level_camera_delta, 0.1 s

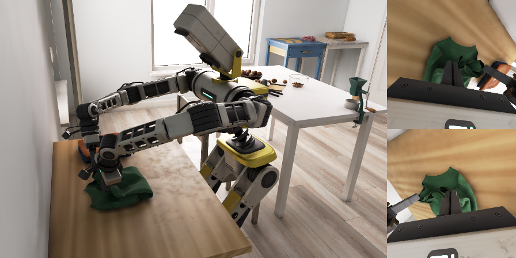R -344 634 1051, 17 91 -39, -36 42 83, 2. L -277 634 929, -24 90 35, -51 -43 75, 2. Base. Camera 710, 1 41 91, 100 -3 0

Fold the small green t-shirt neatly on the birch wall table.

R506480508494491502501 L510480502501509506501 B500500500
